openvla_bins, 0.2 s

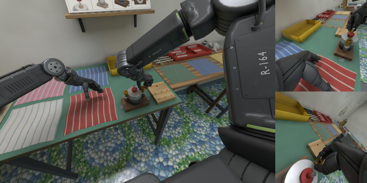R 28 -21 528, 0 71 71, 77 -45 45, 14, tips 14 26 105, 20 53 105, 5 52 105, -8 36 47, -18 35 43. L -213 19 521, 39 87 30, -35 44 -83, 81, tips 13 10 103, 18 -89 104, 3 -90 105, -11 -90 102, -24 -88 86. Base. Head -20 45. Camera 467, 0 -71 -71

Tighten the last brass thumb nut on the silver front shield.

128 128 128 127 129 129 1 127 127 129 128 128 128 128 128 128 128 128 128 128 128 128 128 128 128 128 128 128 255 128 128 128 128 128 128 128 128 128 128 128 128 128 128 128 128 128 128 128 128
